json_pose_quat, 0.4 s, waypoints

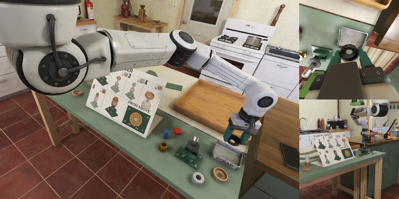R 747 -451 121, -1 0 -100, 30 -95 0, 56. Base. Camera 159 -294 609, 75 33 -58, 47 -88 11
{"arm": {"position": [0.747, -0.451, 0.121], "rotation": [0.001, -0.989, -0.150, 0.003], "gripper": 0.056}, "base": [0.000, 0.000, 0.000]}

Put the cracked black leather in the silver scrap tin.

{"arm": {"position": [0.752, -0.459, 0.062], "rotation": [-0.002, -0.989, -0.150, -0.001], "gripper": 0.046}}
